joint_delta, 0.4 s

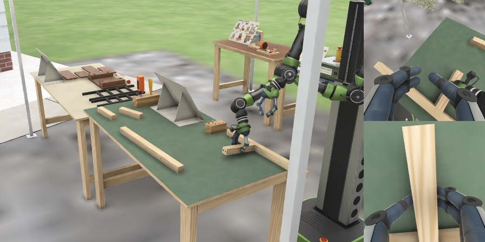R joints 4 17 55 41 -73 70, 572 -192 840, 13 -3 -99, 0 -100 3, 29, tips 0 -22 144, 12 24 146, -12 24 146. L joints -49 6 101 -26 -60 158, 511 -75 1072, 54 34 -77, 52 -86 -2, 13, tips 0 16 146, 12 -14 146, -12 -14 147. Torso joints 811. Base. Camera 1876 1337 1815, -48 -79 -38, -85 52 0

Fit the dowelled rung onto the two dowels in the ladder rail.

R498575353493498505485t500534482i500471489m500471489 L500500500500500500501t500500500i500500500m500500500 B500500500
